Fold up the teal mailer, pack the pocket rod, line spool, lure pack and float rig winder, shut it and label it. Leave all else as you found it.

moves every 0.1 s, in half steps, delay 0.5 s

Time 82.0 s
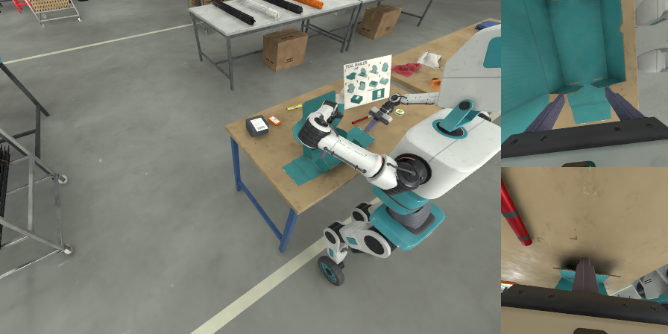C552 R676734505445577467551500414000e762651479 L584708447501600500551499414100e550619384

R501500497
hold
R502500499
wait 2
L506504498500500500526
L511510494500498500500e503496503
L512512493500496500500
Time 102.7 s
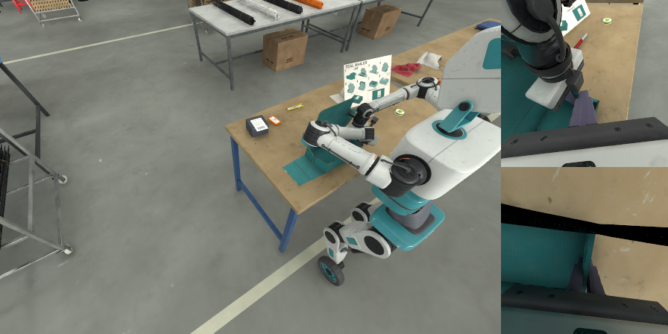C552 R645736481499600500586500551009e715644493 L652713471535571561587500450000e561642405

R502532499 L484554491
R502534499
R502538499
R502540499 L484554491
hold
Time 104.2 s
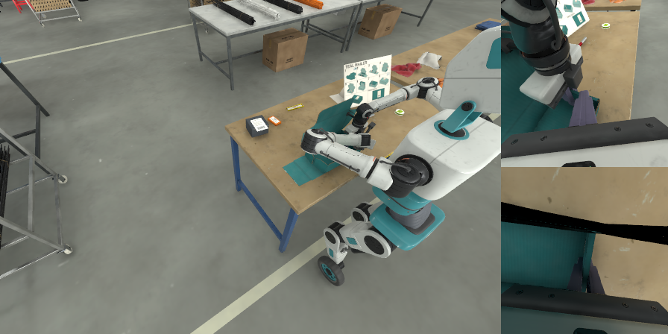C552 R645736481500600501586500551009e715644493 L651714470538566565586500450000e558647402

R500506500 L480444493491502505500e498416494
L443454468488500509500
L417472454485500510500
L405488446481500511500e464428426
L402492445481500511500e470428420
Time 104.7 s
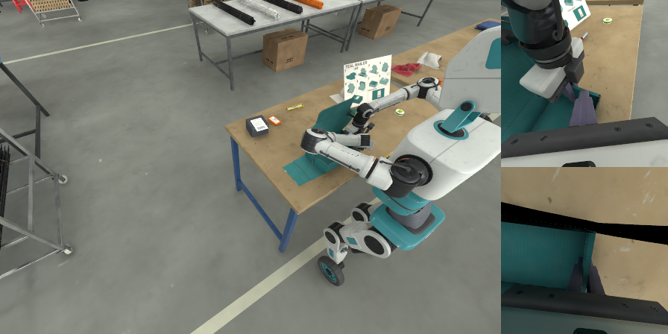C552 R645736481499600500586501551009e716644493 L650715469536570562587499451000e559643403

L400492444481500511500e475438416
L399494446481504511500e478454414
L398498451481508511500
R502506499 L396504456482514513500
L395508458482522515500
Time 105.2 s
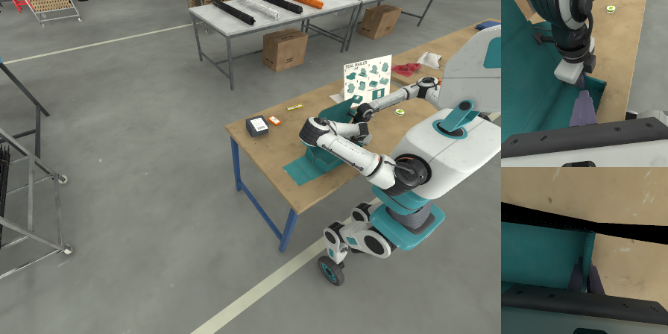C552 R645736481499600500586501551009e716644493 L631705459530580553587500451000e551621386

L393514461482528515500
L392516464482530515500
L390516464483530517500e488530468
L389516465483532517500e492524478
L389520465483530517500
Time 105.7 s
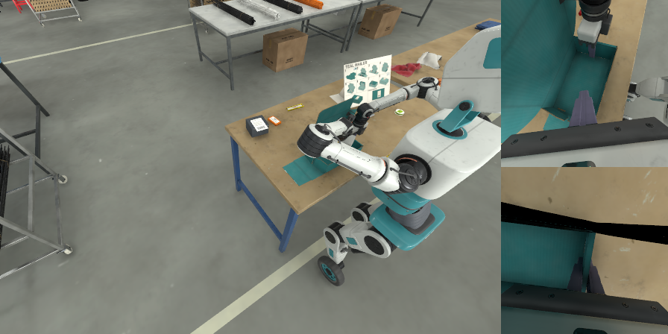C552 R645736481499600500586501551009e716644493 L603704445524590537583501444000e544616364

L393524465485528516500
L398534462486522518500
L404546459486514518500e493528494
L411560457486506518500e493534492
L422566459488502519500e494534489
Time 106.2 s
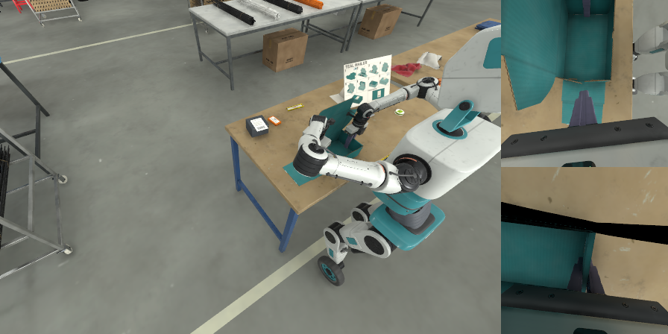C552 R645736481499600500586501551009e716644493 L574707436518597516563502422000e541623355

L454542475e496524491
L484514491498500505500e499510496
hold
hold
hold
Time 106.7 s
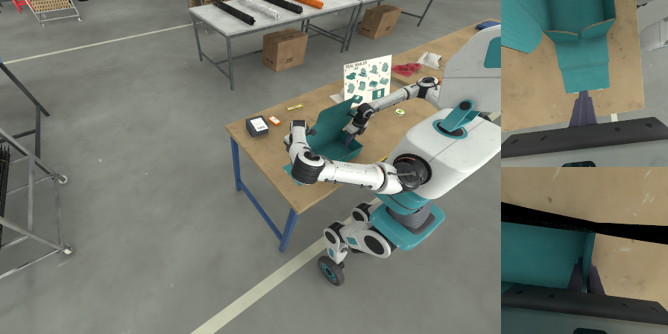C552 R645736481499600500586501551009e716644493 L548719425504600501551499414000e540630352

hold
L501500502
hold
L503500503
hold
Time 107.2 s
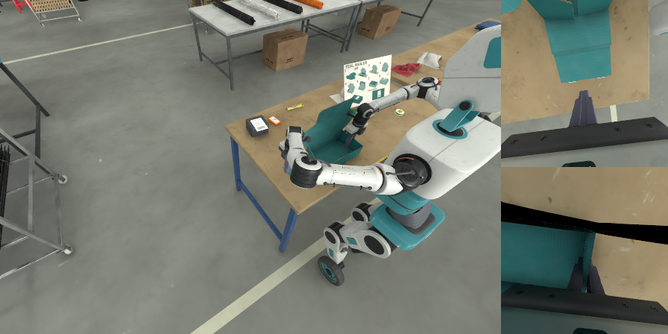C552 R645736481499600500586501551009e716644493 L544723422500600500551500414000e540632351

hold
hold
L503522497
L509544495500498500500
L511552494502496499500
L509548495
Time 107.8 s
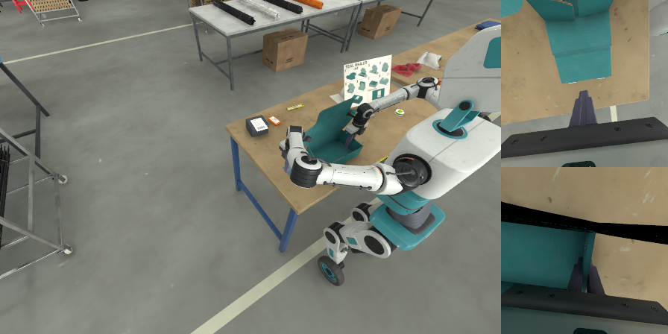C552 R645736481499600500586501551009e716644493 L545723423500600500551500414000e540631352

L505540496
L503530501
L509516507
L514504510
L519502512500500500500
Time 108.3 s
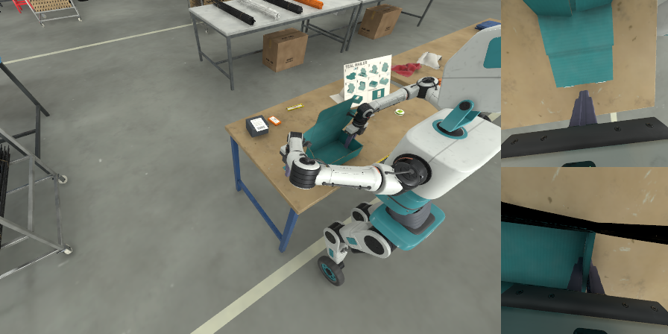C552 R645736481499600500586501551009e716644493 L547733421500600500552500415000e539635353

L517502511
L514502510
L512500508
L512490508
L514480508e500486496
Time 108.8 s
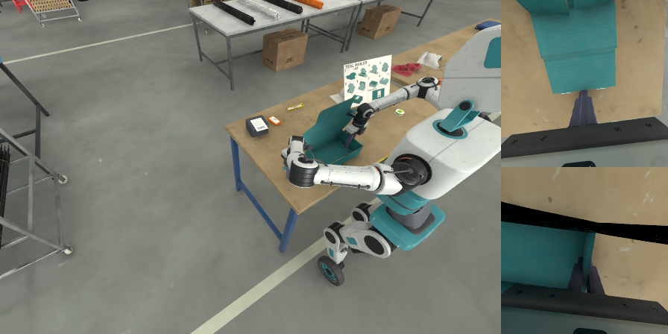C552 R645736481499600500586500551009e716644493 L549736423499600500552500415000e539636356

L514472510
L518472513
L520474514
L522476513
L525478516
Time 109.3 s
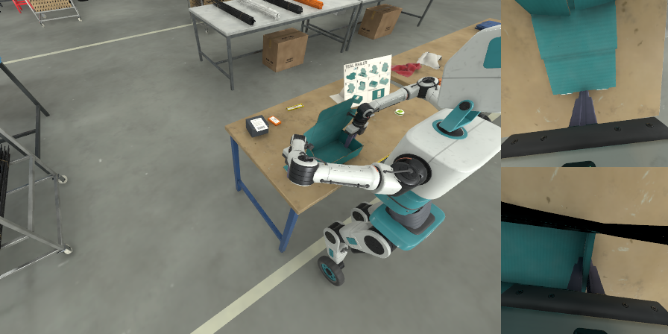C552 R646736482500600501586500551009e716644493 L550734423498600499553500415000e539635357

L525482516
L523490515
hold
hold
hold
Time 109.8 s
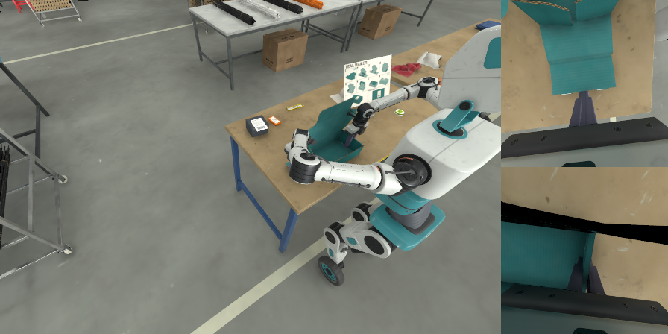C552 R646736482500600501586500551009e716644493 L552727424498600499553500415000e540632357

L517510511513500478500
L523516515524502461500
L523518515526502456500
L523514515526500456500
R494506496 L521510516527500458500
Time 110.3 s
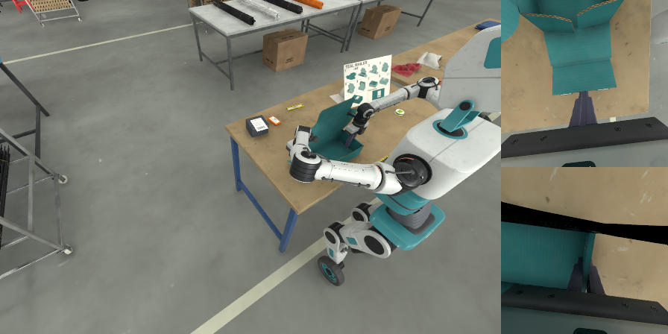C552 R646736482500600501586500551009e716644493 L553725425498600499552500415000e540631357

L520508514527500458500
L523504515528502460500
L526500518528508466500
L523488517526520488500
L523478515522532513500
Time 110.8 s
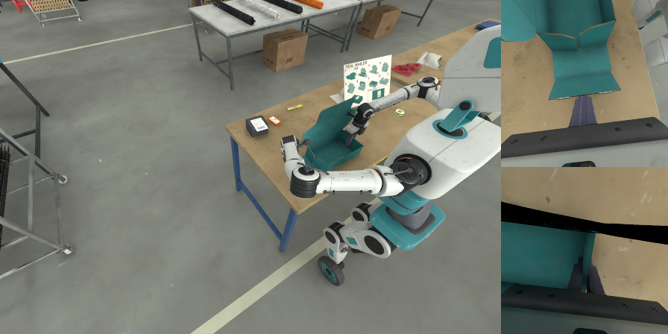C552 R646736481500600500586500551009e716644493 L559728429535591521552500414000e539640345

L521472511518536525500e497480510
L521474511514536527500
L521476511512538527500
L521478509511538528500
L521480509509538529500
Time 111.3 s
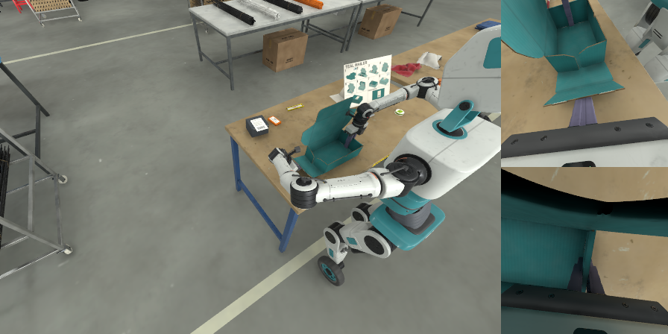C552 R645736481500600500586500551009e716644493 L564726433555577534539512409000e540646342

L522482509507540529500
L522482509504540528500
L522482509504540526500
L521484509502542529500
L519484512502542529500e503474548
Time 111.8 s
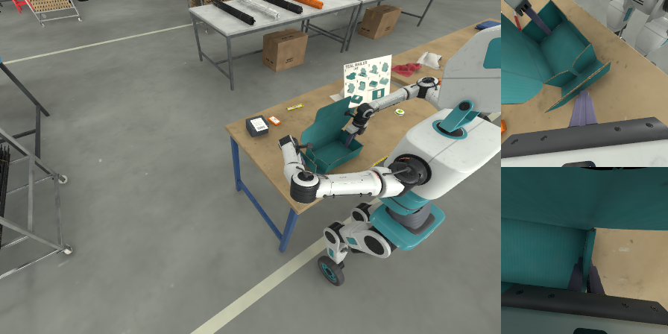C552 R646736481500600501586500551009e716644493 L568719435543586527501529404000e539641345

L522484513501542525500e505470547
L524486512500542523500
L525488516500542522500
L526488518499544520500
L531492520498544518500
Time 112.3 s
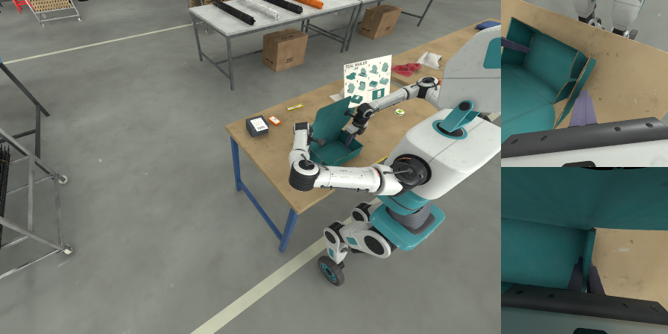C552 R646736481500600501586500551009e716644493 L574714438528595517458528414000e539635355

L534496521499542515500
L522500513501526508500
L506500504
L500500500500500500500
hold
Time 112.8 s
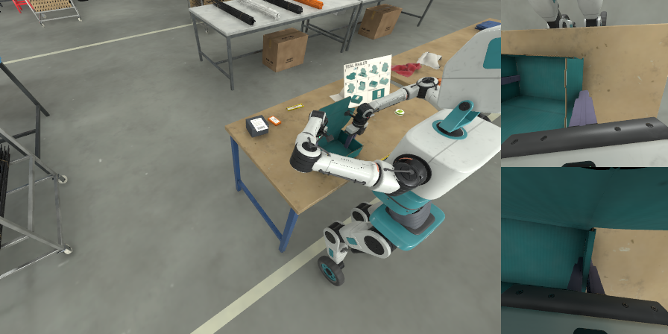C552 R645736481500600500586500551009e715644493 L581710443513599508422515439000e542630370

L501502502
hold
L497504499499500498540
L488506492502500495540
L479510484505500492540
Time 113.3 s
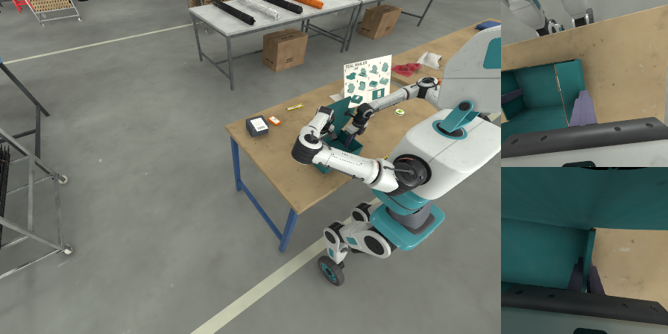C552 R645736481500600500586500551009e715644493 L584710444510599507415512449000e544629374

L476512481505500492540
L481512484507498489540
L507516502511498483532
L536518523513500478500e495518487
L556514535510502481500
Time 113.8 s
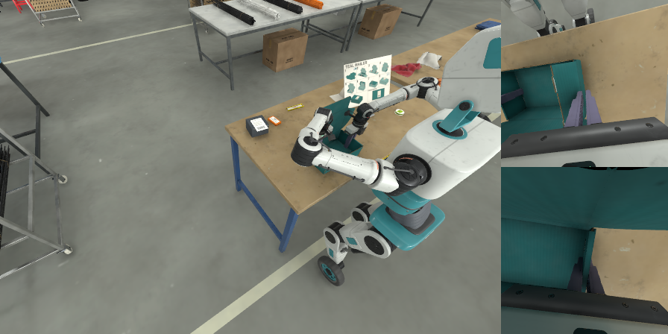C552 R645736481500600500586500551009e716644493 L582711443514599509416516449030e542631370

L559514538
L551516532496500506500
L536518523491498516500
L517522511486500525500
L498528501482500530500
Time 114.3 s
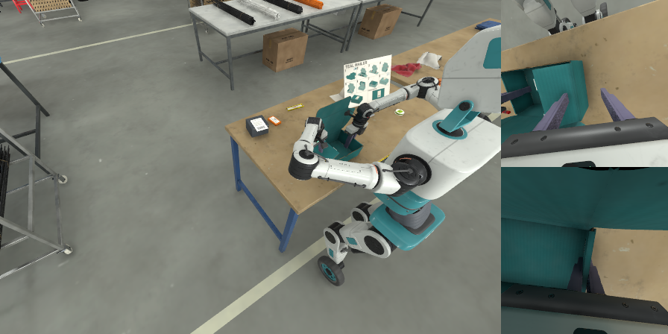C552 R645736481500600501586500551009e716644493 L586715444528594517420533451080e540636364

L485536493482500530500
L479544489484500525500
L475548486490500514500e510508522
L475544486e501508502
L484526491e495508493
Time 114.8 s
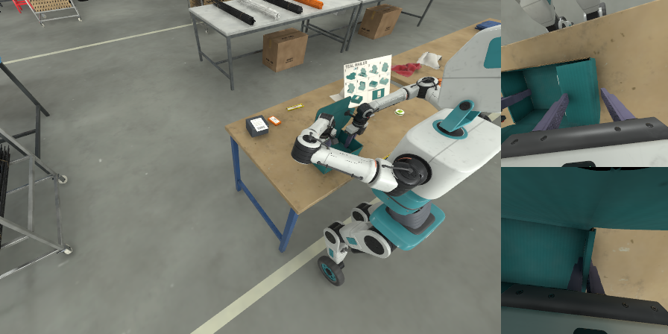C552 R645736481500600501586500551009e715644493 L593720449512599508416515448080e546633383

hold
L500502500
hold
hold
L500502500499500503460
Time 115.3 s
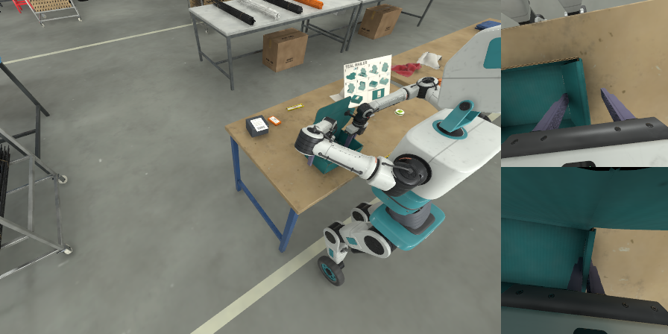C552 R645736481500600500586500551009e715644493 L588731446501600500415501447080e549635388

L500502500499500503460
L497502499500500500460
L497502499
hold
L500500500500500500460
L497500499498500501460
